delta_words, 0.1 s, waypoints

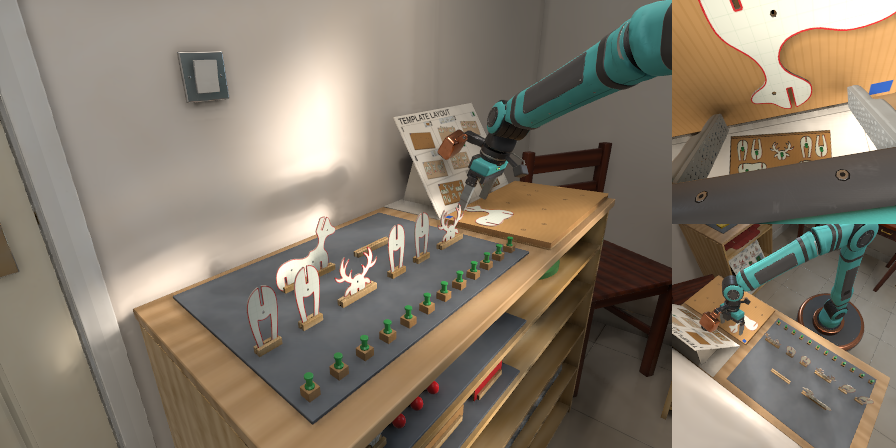R 350 332 1002, -24 94 24, -71 0 -70, 110. Base. Camera 377, -2 35 94, 100 6 0

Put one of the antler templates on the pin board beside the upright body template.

R left 11 up 67 near 27 cw 1 tipright 1 open 1 B501500500
